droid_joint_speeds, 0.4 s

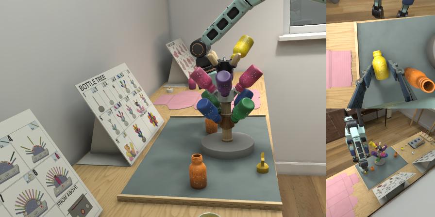R joints -11 63 -5 68 0 62 158, 587 60 44, -21 -11 -97, -51 86 2, 54. Torso joints 414. Base. Camera 59 1218 458, 55 -79 -28, -83 -55 -8

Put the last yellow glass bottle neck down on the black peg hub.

[-0.06, 0.41, -0.06, -0.75, -0.06, 0.73, 0.07, 0.76, 0.000, 0.000, 0.000, 0.000]
